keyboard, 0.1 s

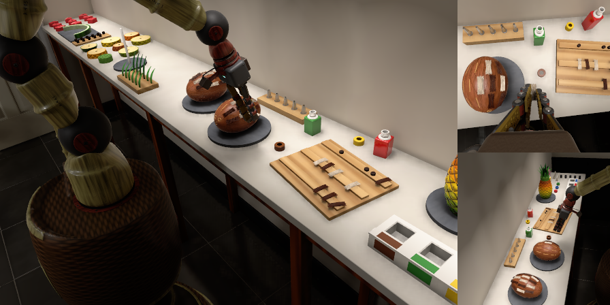R 10 523 977, 28 95 14, 53 -3 -85, 11. Base. Camera 1510, -6 55 83, 99 11 0

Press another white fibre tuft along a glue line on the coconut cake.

> a18 r3 w16 i1 q1 l1 x2
